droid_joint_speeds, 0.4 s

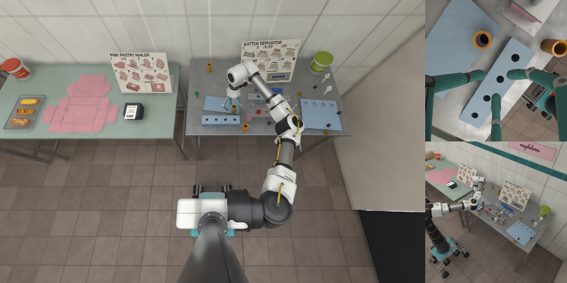R joints 76 27 -68 66 -108 98 33, 642 -123 161, 0 0 -100, -100 -5 0, 37, tips 0 -25 200, 22 13 199, -21 12 200. Torso joints 446. Base. Head 0 69. Camera 38 -8 1095, 36 0 -93, 0 -100 0

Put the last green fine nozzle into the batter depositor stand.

[-0.08, -0.39, -0.09, -0.21, -0.11, -0.14, 0.19, 0.79, 0.000, 0.000, 0.000, 0.000, 0.000, 0.000, 0.000, 0.000, 0.000, 0.000, 0.000, 0.000, 0.000, 0.00, 0.00]
